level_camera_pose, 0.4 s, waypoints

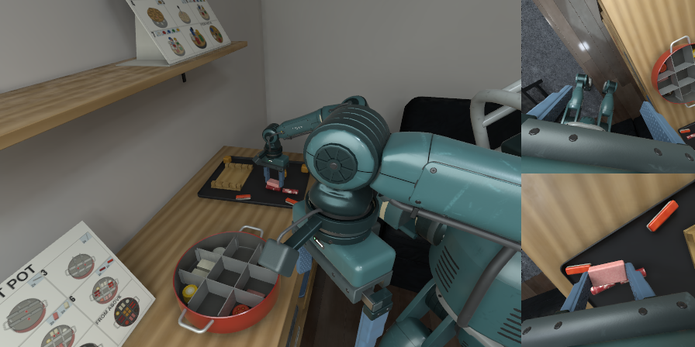R 19 626 966, 0 100 1, -83 -1 56, 54. L 69 323 226, 0 100 0, -44 0 90, 110. Base. Camera 725, -3 52 85, 100 6 0
R505657492500600501417499556054 L517581306500600500456500590110 B500500500

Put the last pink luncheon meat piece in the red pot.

R502652472500600500417500556053
